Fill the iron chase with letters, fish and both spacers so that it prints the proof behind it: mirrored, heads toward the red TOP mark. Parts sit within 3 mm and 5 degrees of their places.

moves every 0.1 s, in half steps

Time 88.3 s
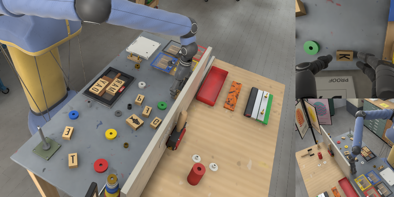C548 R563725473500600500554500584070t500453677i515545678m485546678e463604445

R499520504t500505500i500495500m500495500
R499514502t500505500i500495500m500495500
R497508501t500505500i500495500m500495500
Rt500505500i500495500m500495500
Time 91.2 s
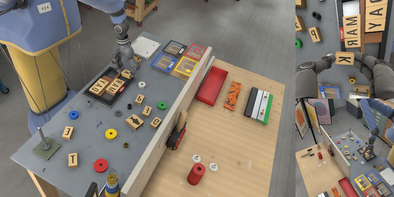C548 R494716491513599495418514556051t500463676i515536678m485537678e429566427

R471518512501480515500e511512499
R485514508499490508500
R492508504499496504500
hold
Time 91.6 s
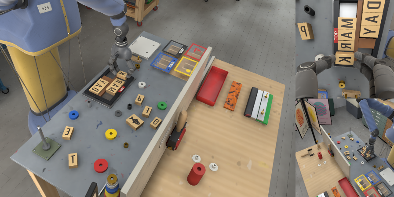C548 R489720492507600496412508547051t500463676i515536678m485537678e431568428

hold
hold
R501502503502500501500
R503508505503500499500
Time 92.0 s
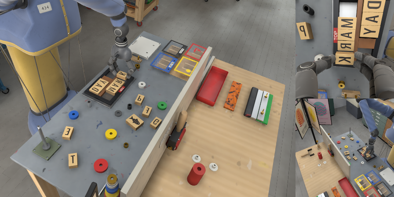C548 R489721493506600497412507547051t500463676i515536678m485537678e431568427

R503512505
R499512502
R497512501
R497510501
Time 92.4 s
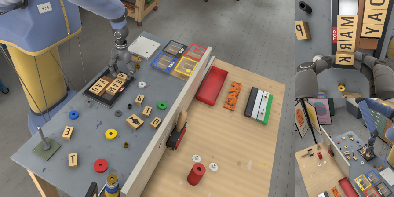C548 R489724493507600497412507547051t500463676i515536678m485537678e432571426

R497506503502500501500
R499500504501500503500
R501500503504500508500
R504502501505500510500
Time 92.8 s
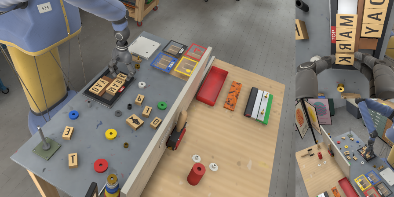C548 R489725493503600500412503547051t500463676i515536678m485537678e433573425

R501504498504500508500
R496504494
R490502486
R486500479e484500484
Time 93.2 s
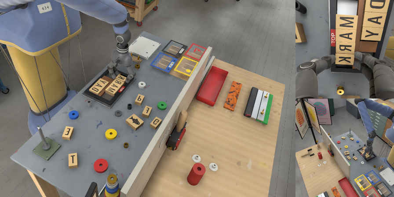C548 R488726490501600501412500547051t500463676i515536678m485537678e432574423

R485500474e480498483
R487500477499500502500
R489500482501500503500
R494498487501500503500
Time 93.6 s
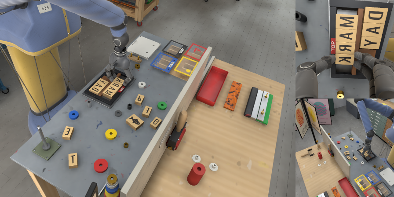C548 R485726485500600502412499547051t500463676i515536678m485537678e428574420

R497498495501500503500
R499498502
hold
hold
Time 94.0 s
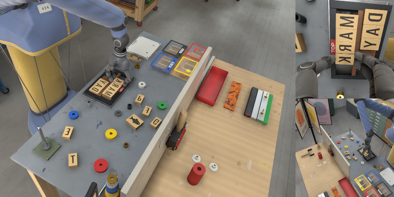C548 R485727484499600503412498547051t500463676i515536678m485537678e427574419

Rt500505499i500496499m500496499
R499496502t500499500i500499500m500499500
R499492502t500498500i500502500m500502500
R499488502t500498500i500503500m500503500
R498480499498498499500t500497500i500504500m500504500
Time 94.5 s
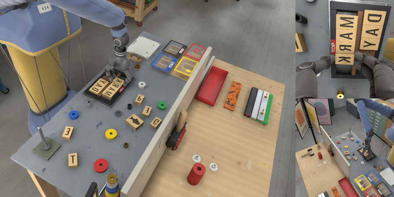C548 R485725484499600502412498547055t500460677i515538678m485538678e427573419

R494472494499494497500t500493500i500508500m500508500
R485468482497486491500t500490500i500509500m500509500
R475468468496476486500e444470477
R466472451493464483500e427490453
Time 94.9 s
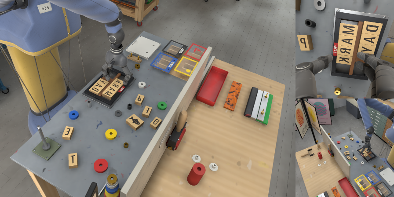C548 R482719479505600501407504537073t500452677i515546678m485547678e418567416

R458478436489456484500m500502500e416514430
R451484425484450484500e410510435
R450486422480446485500e408504447
R447490424476444490500e406530433
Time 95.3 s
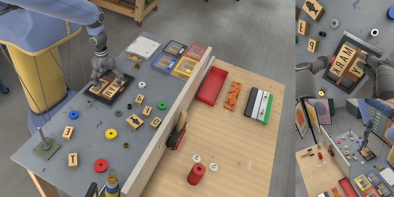C548 R472716463519598494402519499075t500450677i515548678m485548678e398568403

R448494422475446494500e405544431
R449498418477446499500e402556432
R449500418477446505500e404554441
R448502420478446510500e406556448
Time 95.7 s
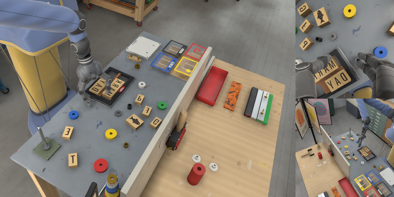C548 R461715444524596486412516456076t500450677i515548678m485548678e376579388

R450504421480446515500e404578445
R453506419486446518500e401586449
R452508417491446522500e406562465
R452502417494446523500e412534479
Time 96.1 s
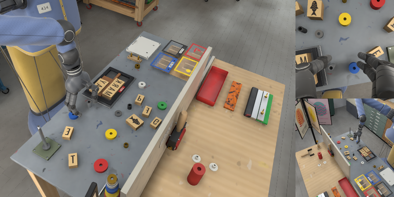C548 R449717425518597485437500422076t500450677i515548678m485548678e355594378

R451498419499446523500e419520490
R454500424505448523500e429518493
R460506430508452521500e446520493
R468514443510460516500e466520495
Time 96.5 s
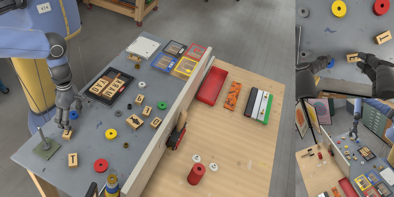C548 R439718408506600494473496404076t500450677i515548678m485548678e339598377

R476520458508470513500
R485518476506482508500
R493514489503492505500
R497506497499496502500
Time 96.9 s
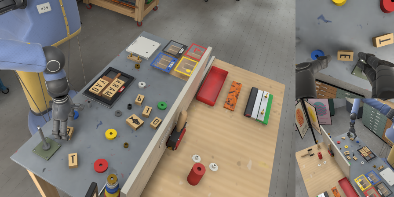C548 R435723401500600500488500401076t500450677i515548678m485548678e337601376

hold
hold
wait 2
R501496503
hold
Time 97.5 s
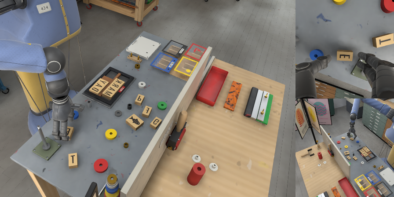C548 R435723401500600500489500401076t500450677i515548678m485548678e337601376

R501496503
hold
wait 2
R499508504t500505500i500495500m500495500
R497520503500502500500
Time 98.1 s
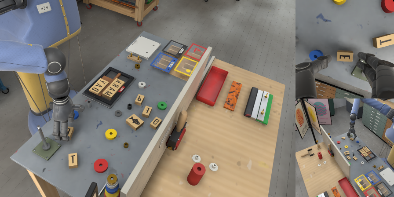C548 R435725401500600500489500401072t500452677i515546678m485546678e337601376

R497524501t500505500m500495500
R499522502t500505500i500495500m500495500
R501514504t500505500i500495500m500495500
R501506504t500505500i500495500m500495500
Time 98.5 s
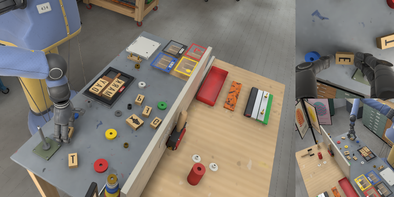C548 R435729401500600500488500401060t500458677i515540678m485541678e339604375

Rt500505500i500495500m500495500
Rt500505500i500495500m500495500
Rt500505500i500495500m500495500
Rt500501500i500500501m500499500
Rt500504499i500498500m500497499
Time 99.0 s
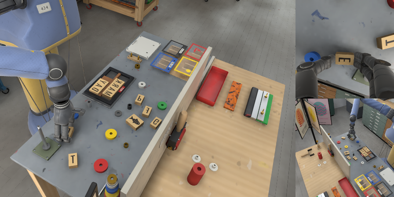C548 R435729401500600500488500401054t500461677i515537678m485537679e339604375

R499496502t500507498i500495499m500495499
R499490502t500510498i500493498m500493498
R499482504t500509498
R502466507498502499500t500509498i500493498m500492498
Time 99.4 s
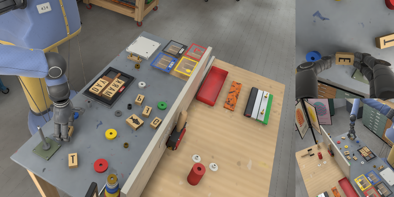C548 R435727401500600500488500401052t500462676i515536678m485536678e338603375

R504452512499504497500i500493499e489478507
R511446525496512494500m500493499e493476508
R519448538492522491500
R530460556492532487500
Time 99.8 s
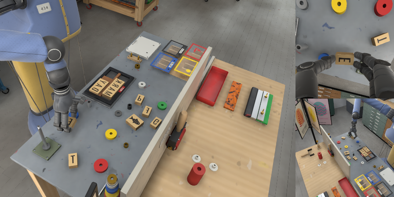C548 R438716407505600495475497403051t500462676i515536678m485536678e337598377

R538476571492540485500
R543490581495546482500e549486504
R546496585499548479500e555486505
R545496586501548477500e559492505
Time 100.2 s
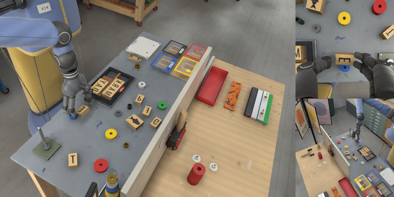C548 R449715424517598488443499418051t500462676i515536678m485536678e349593378

R545494586506550477500e561496505
R547494587510550476500e566490511
R547496587513548479500
R547496587516548484500
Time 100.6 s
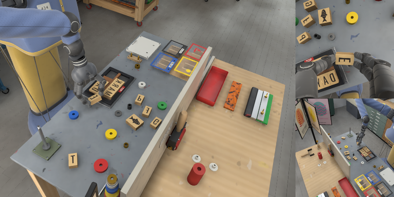C548 R460714443528595486418516445051t500462676i515536678m485536678e367590382

R548494585519548487500e578496519
R548496585522548490500e579494524
R550498586523548495500e585494530
R550500586523548501500e589496536
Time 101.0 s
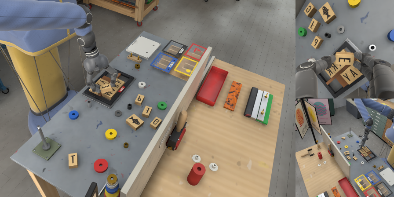C548 R471714461528596491405526482051t500462676i515536678m485536678e389587389

R550500586522548505500e591500538
R550498586518550508500e593500543
R548500583518550510500e593504551
R547506581513546513500e592506553
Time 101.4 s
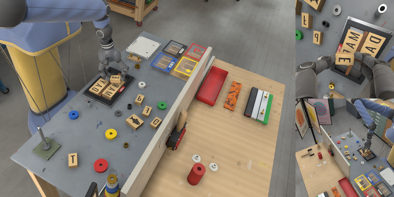C548 R482714480519598495404519522051t500462676i515536678m485536678e411585400

R543508573510542514500e586510553
R535512560506534513500
R525518544504526512500
R515518526503516509500
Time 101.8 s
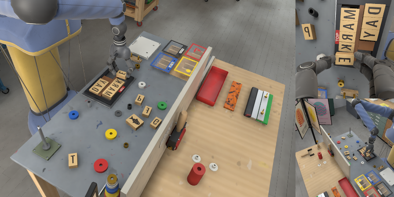C548 R489718491508600497411508545051t500462676i515536678m485536678e428588411

R508514515501508504500
hold
R501500504
hold
hold
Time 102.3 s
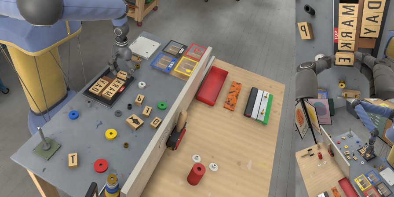C548 R490720492506600497412507547051t500462676i515536678m485536678e432590413

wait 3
R497498503
hold
R499498502
hold
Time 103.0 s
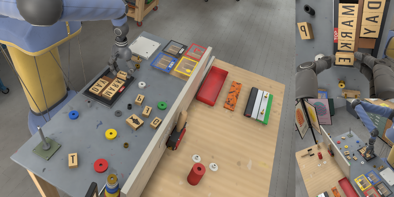C548 R489720492507600497412507547051t500462676i515536678m485536678e431590413

hold
R499502502
R500506500497502501500
R500510500
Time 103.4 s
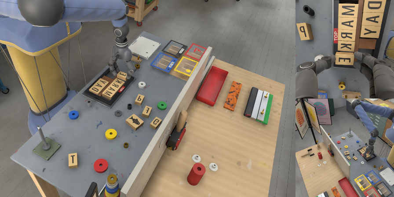C548 R489721492506600496412507548051t500462676i515536678m485536678e432590413

R499512504
R497512503
R497510501
R497504501
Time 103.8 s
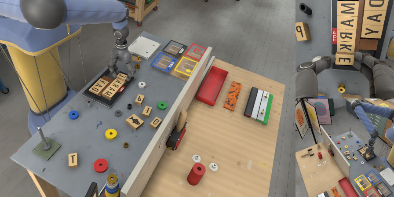C548 R489724492506600495412507548051t500462676i515536678m485536678e433592413

R497500503501500503500
R499500504504500508500
R504504501505500510500
R503506499504500508500
